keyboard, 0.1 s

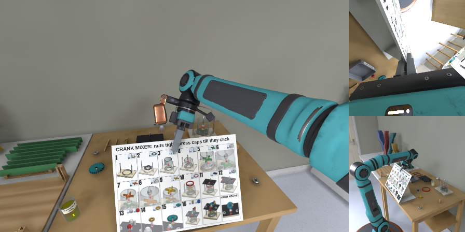R -1 339 415, -30 80 -51, 12 -50 -86, 3. Base. Camera 1393, 0 47 88, 100 1 0

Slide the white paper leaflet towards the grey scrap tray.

> a6 w1 x3
